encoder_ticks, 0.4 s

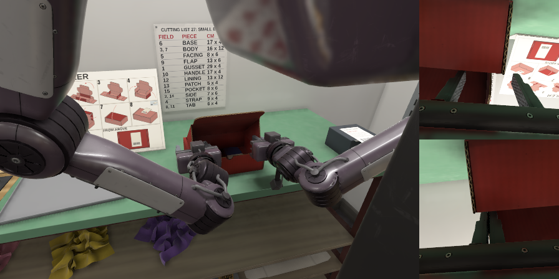R joints 7 26 -86 83 76 -15 35, 426 -104 93, 98 -1 -19, 1 100 1, 2. L joints 16 26 -100 80 84 -24 40, 426 104 93, 98 1 -19, -1 100 -1, 72. Torso joints 927. Base. Camera -144 192 434, 85 -21 -48, -24 -97 0
2129,2346,1067,2991,2918,1878,2449,2,2235,2342,905,2962,3001,1778,2499,72,927,0,0,2048

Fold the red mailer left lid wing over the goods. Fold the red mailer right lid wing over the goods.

2129,2344,1067,2988,2920,1881,2450,0,2211,2340,925,2972,3007,1794,2479,76,928,0,0,2048
